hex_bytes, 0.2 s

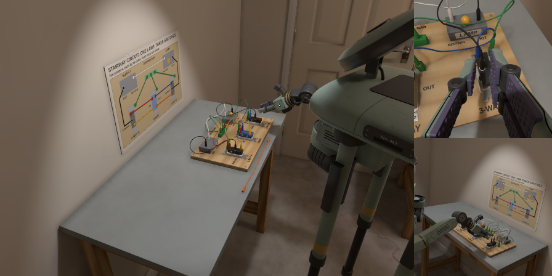R 250 711 1361, -64 56 52, 63 0 78, 17. Base. Camera 823, -1 54 84, 100 2 0

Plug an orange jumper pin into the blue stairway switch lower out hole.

8EA7E57068495EF7A3DBF800800800
